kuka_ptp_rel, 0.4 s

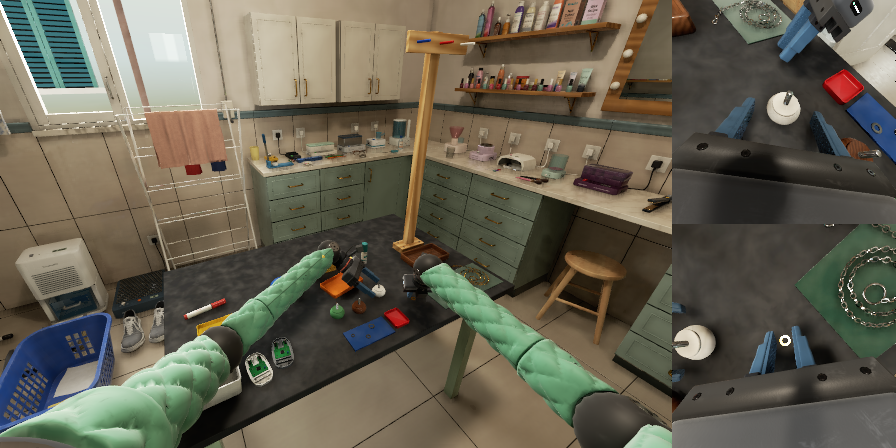R joints 62 2 -69 57 44 -63 -154, 1003 173 20, 42 21 -88, 44 -90 0, 23. L joints 43 31 -28 60 -86 78 -78, 963 313 32, 16 -80 -57, -98 -19 0, 78. Torso joints 674. Camera 149 47 723, 79 41 -46, 46 -89 0

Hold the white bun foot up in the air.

R: PTP_REL {A1 -0.19, A2 -0.34, A3 -0.11, A4 -0.81, A5 -0.09, A6 0.57, A7 -0.22}
L: PTP_REL {A1 0.11, A2 -1.28, A3 -0.68, A4 -1.16, A5 -0.36, A6 -0.91, A7 -0.54}
